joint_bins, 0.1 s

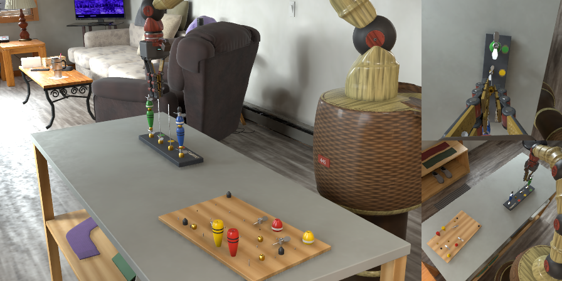R joints 37 36 18 68 0 57 40, 604 -428 206, 0 0 -100, -97 -24 0, 9. Torso joints 287. Base. Camera 1149 1339 628, -37 -88 -31, -92 39 -3

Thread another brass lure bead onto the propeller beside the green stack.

128 128 128 128 128 127 128 0 128 128 128 128
